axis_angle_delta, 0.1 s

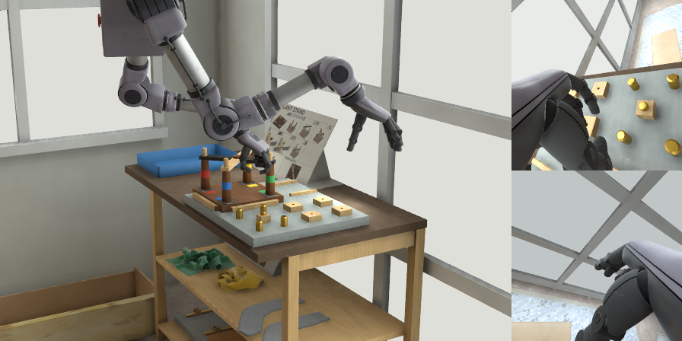R 586 -210 1235, 0 0 -100, 100 0 0, 96, tips 15 -12 123, 26 105 124, 5 106 125, -16 106 122, -40 102 103. L 370 360 1013, 0 0 -100, -87 50 0, 18, tips 15 -23 108, 23 -69 110, 5 -44 74, -11 -40 65, -27 -38 59. Base. Camera -13 -2114 1716, 15 95 -27, 99 -15 0

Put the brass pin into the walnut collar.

right position: 0.0 0.0 0.0; rotation: 0.84 0.46 0.28 0.1
left position: 0.8 -4.5 -2.2; rotation: 0.59 -0.60 -0.55 0.1; gripper: 1.9; thumb: 0.0 0.0 0.0; index: 0.0 0.1 0.0; middle: 0.0 0.0 0.0; ring: 0.0 0.0 0.0; little: 0.0 0.0 0.0
base: 0.0 0.0 0.0
